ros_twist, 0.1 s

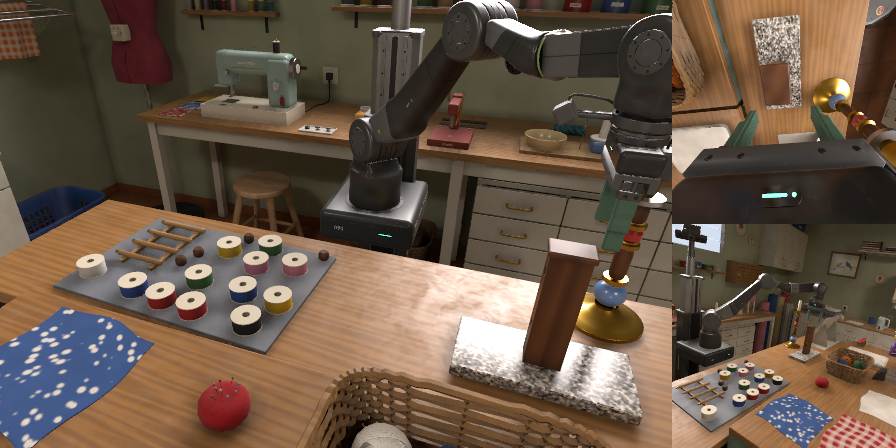R 587 440 272, 0 0 -100, -100 6 0, 76. Base. Camera 1212 255 570, -84 -27 -48, -31 95 0

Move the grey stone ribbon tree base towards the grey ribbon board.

twist: {linear: {x: 0.013, y: -0.088, z: -0.032}, angular: {x: 0.00, y: 0.00, z: 0.00}}
gripper: {position: 0.076}
cmd_vel: {linear: {x: 0.000, y: 0.000}, angular: {z: 0.00}}
